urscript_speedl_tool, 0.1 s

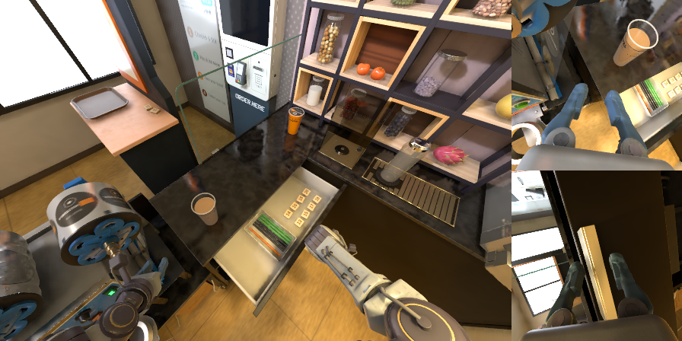R 293 814 248, -42 38 82, 30 91 -27, 34. L -275 544 95, -13 71 70, 98 0 18, 24. Base. Camera 958, 0 79 62, 100 0 0

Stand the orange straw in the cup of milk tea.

speedl(in_tool([-0.004, -0.021, -0.081, -0.27, 0.24, 0.24]), a=5) # right
rq_move(135) # right
speedl(in_tool([0.000, 0.000, 0.000, 0.00, 0.00, 0.00]), a=5) # left
rq_move(170) # left
set_base([0.000, 0.000, 0.00])
